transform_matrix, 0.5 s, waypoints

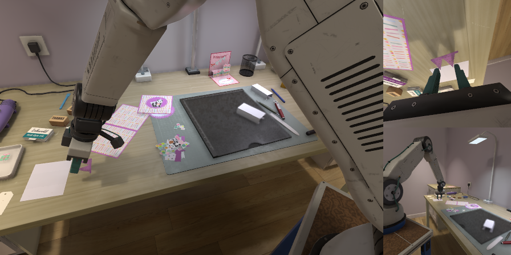R 902 137 53, 27 33 -90, -77 64 0, 34. Camera 429 231 532, 45 -60 -66, -77 -64 5
matrix: -0.574 -0.772 0.272 0.902 -0.699 0.636 0.328 0.137 -0.426 -0.002 -0.905 0.053; gripper: 0.034

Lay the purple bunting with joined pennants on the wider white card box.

matrix: -0.812 -0.432 0.392 0.840 -0.392 0.902 0.183 -0.037 -0.432 -0.005 -0.902 0.102; gripper: 0.033
